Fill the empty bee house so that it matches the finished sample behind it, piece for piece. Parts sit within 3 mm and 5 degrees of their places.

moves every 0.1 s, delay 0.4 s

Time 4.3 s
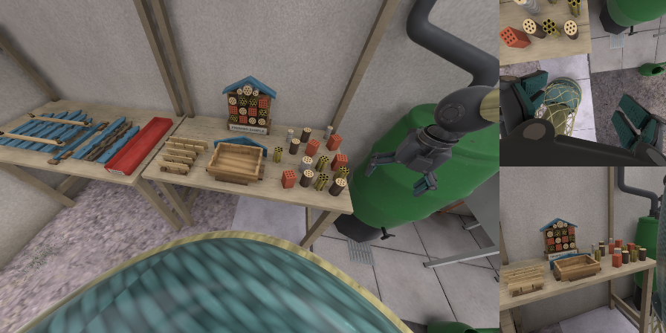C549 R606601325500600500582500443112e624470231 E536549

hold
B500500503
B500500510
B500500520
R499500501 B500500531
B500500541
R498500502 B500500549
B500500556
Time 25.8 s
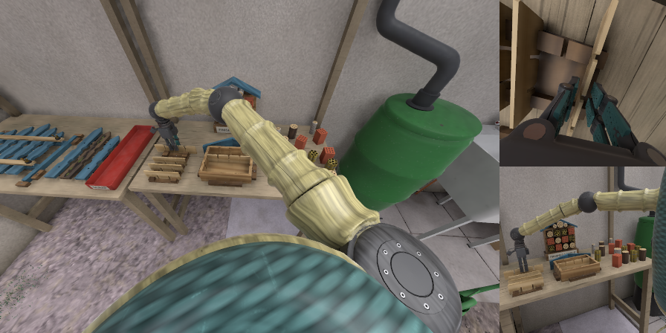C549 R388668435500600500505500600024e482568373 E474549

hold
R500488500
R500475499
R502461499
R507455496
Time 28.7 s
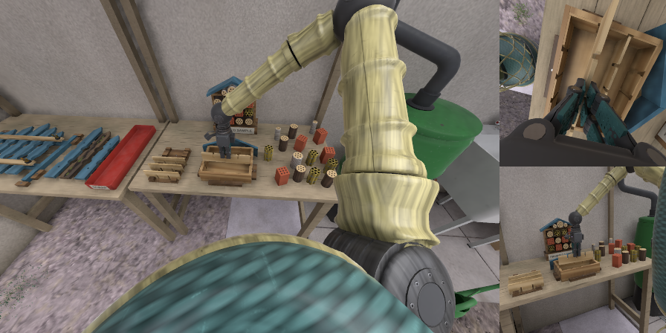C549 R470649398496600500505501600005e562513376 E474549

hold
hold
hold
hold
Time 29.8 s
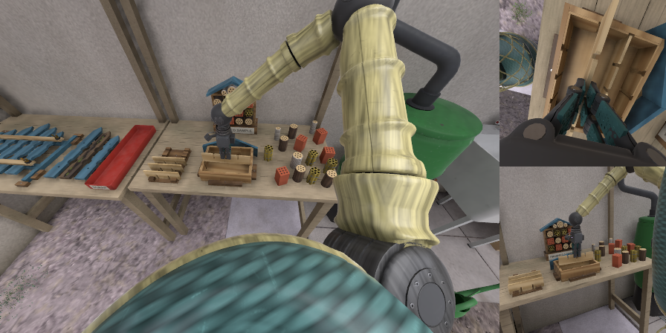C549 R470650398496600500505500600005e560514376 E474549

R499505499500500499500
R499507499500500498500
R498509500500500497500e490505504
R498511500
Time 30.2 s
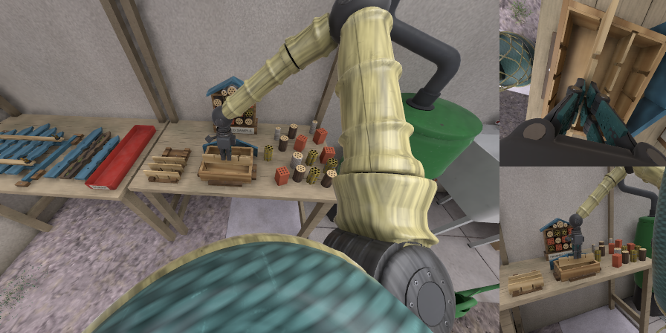C549 R470652398496600501505500600005e559514377 E474549

R499513500500500499500
R500514500
R499514500
R499513500
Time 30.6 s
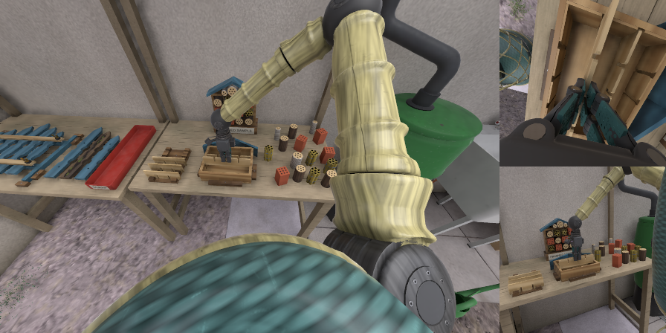C549 R470656398499600500505500600005e557516378 E474549

R500512500
R500509500e497507503
R500508500e498507503
R500505500e498505502
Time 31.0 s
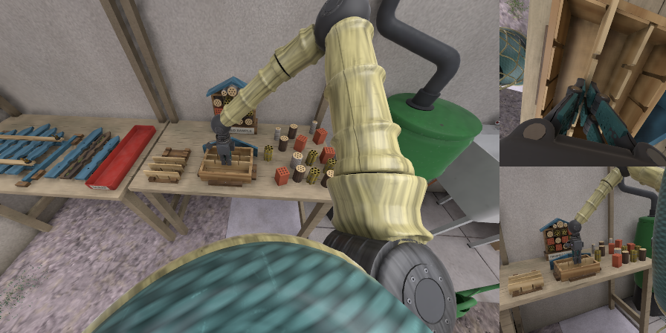C549 R470663398500600500505500600005e552520379 E474549

R500503500e498502501
R500501500e499501500
Re499501500
hold
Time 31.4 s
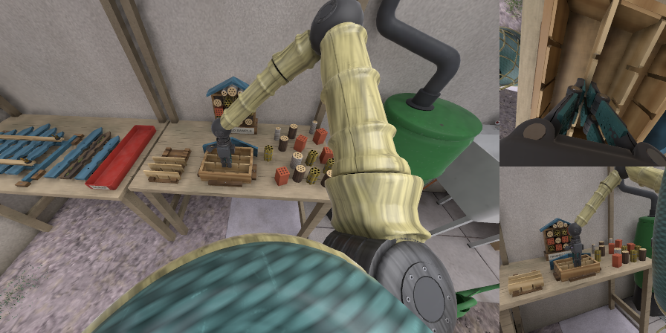C549 R470666398500600500505500600005e551522380 E474549

hold
hold
R500501499500500500510
hold
hold
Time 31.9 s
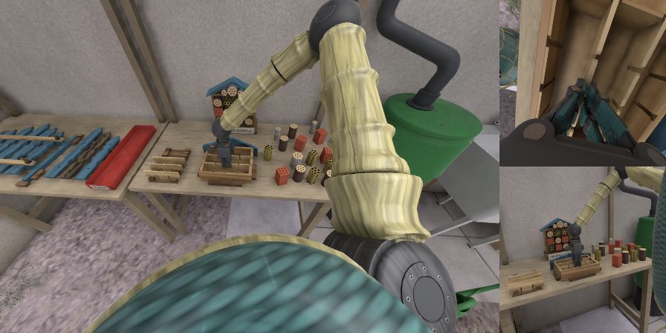C549 R470667398500600500505500600005e551522381 E474549

hold
R500493500
R500482500
R496469500500500500508e511485493
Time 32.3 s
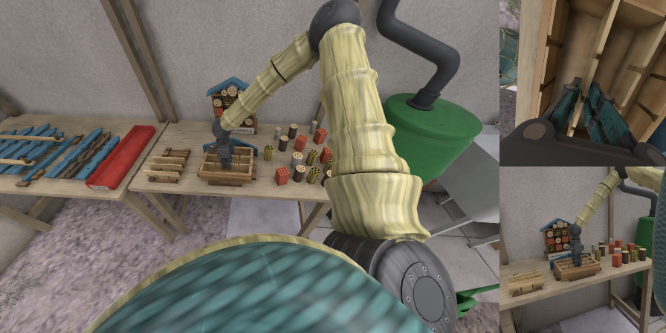C549 R470667398500600500505500600016e551522381 E474549

R491459500e511482491
R477463503e496486493
R459480505e473498500
R446496507e458509505
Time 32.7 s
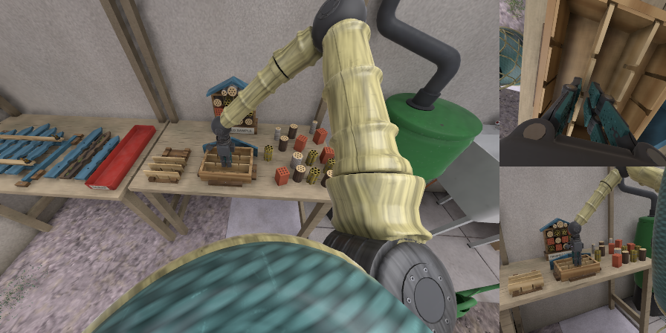C549 R470662398500600500506500600016e552520379 E474549

R443501508e453513505
R445501508e454514503
R445500507e455515502
R443500508e455517501
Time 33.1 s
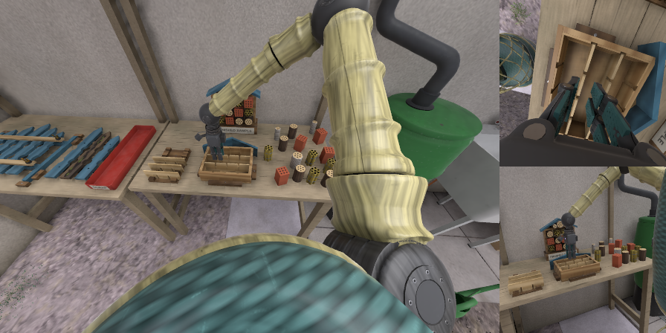C549 R457650400500600500505500600024e549515378 E474549

R444501508e456518499
R444501508e455520497
R444500508e455521495
R445500508e455522494
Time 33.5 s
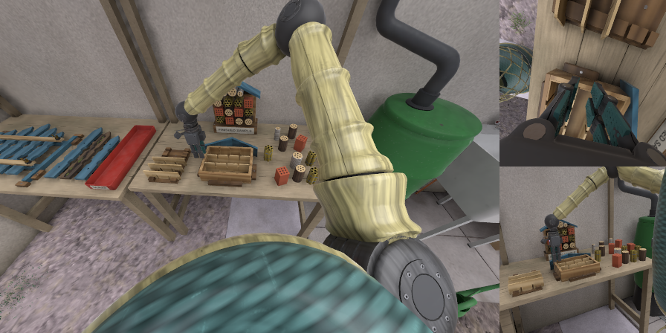C549 R430650404501600500505500600024e525523379 E474549

R445501508e456524492
R449503507
R458507506
R471510505
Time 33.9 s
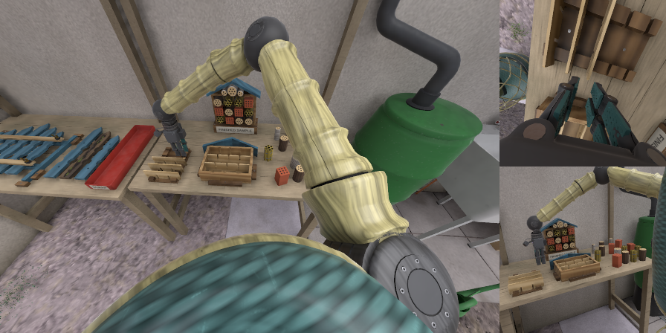C549 R406650407501600500505500600024e505532377 E474549

R485513503
R496510502
R500505500
hold
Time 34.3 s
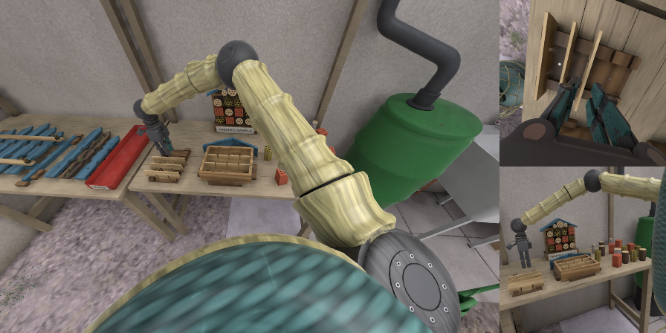C549 R388652409501600500505500600024e489542373 E474549

hold
hold
hold
hold
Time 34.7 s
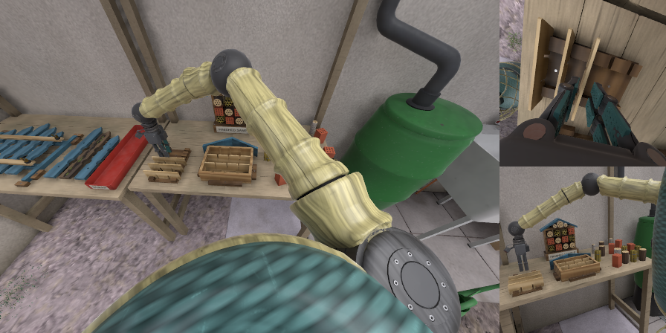C549 R387655409501600500505500600024e488544372 E474549

hold
hold
R500500500
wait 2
R499506500
R499514500
R499521500
R500523500e498517503
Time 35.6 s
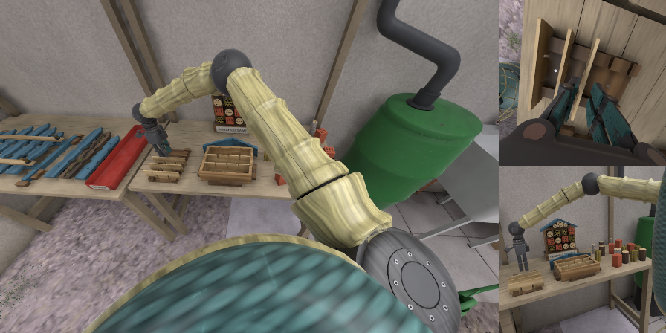C549 R387655410500600500505500600024e488544373 E474549

R500519500e498516503
R500512500e499509501
R500506500e499504500
hold
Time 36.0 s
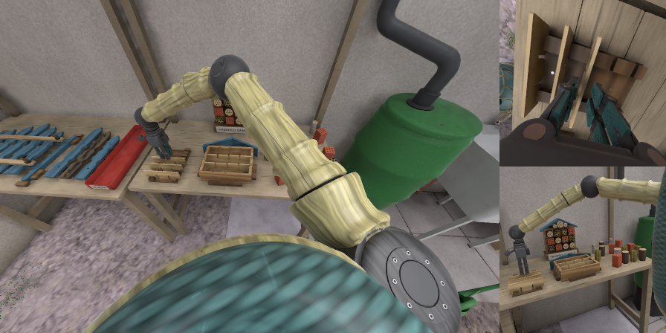C549 R387662410501600500505500600024e486547373 E474549

hold
R500500499500500500476
hold
hold
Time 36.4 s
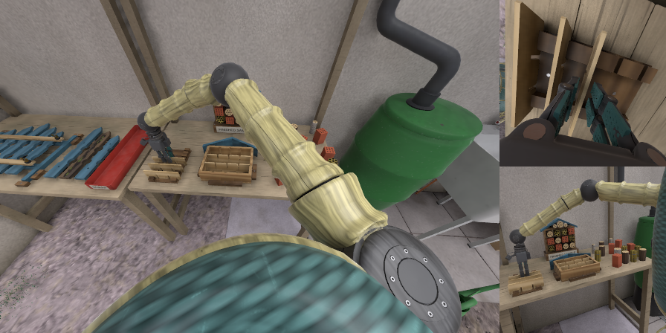C549 R386666410501600500505500600024e486552373 E474549

R500499500
hold
hold
R500488500
R500475500
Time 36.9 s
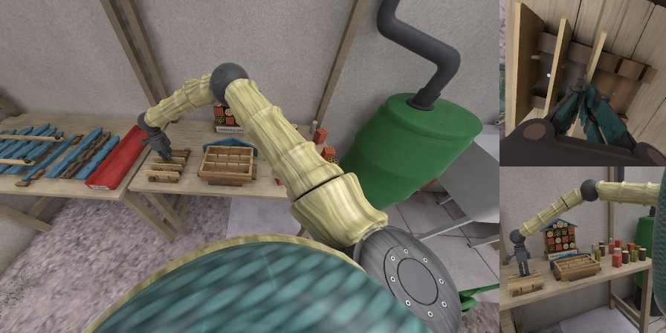C549 R386667410501600500505500600005e486552373 E474549

R503463499
R508460498500502500500
R516465499499509500500
R523478498499515500500e522476504
R527487498499518500500
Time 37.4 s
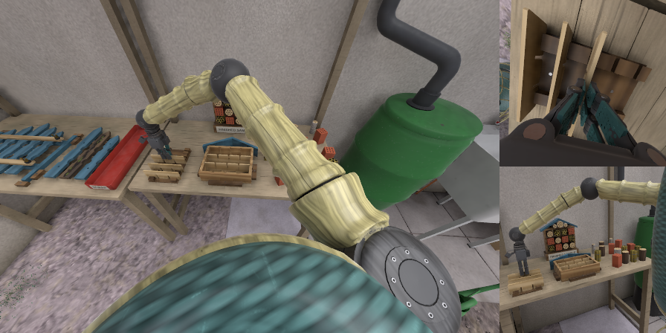C549 R387660410500600500505500600005e488546373 E474549

R527491498500519500500
R527493498500519499500
R527495498499519499500
R527496499499519500500
